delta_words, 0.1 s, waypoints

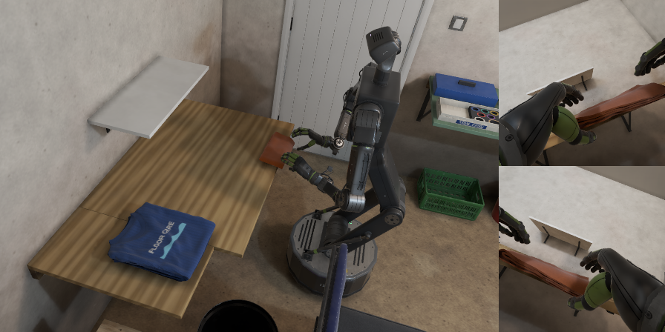R 345 1304 1741, -90 42 -10, -44 -89 13, 70, tips 15 4 125, 21 90 126, 4 89 125, -12 90 122, -28 92 108. L 288 1305 1574, -68 43 60, 43 89 -15, 70, tips 15 -4 124, 21 -89 125, 4 -89 125, -12 -90 121, -27 -91 109. Base. Camera 1327, 5 65 76, 100 -7 0

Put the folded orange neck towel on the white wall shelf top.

R left 2 down 2 tipaway 0 close 1t500500499i500500499m500500500r500500499l500500500 L down 2 tipaway 0 close 1t500500500i500500500m500500500l500499500 B500500500
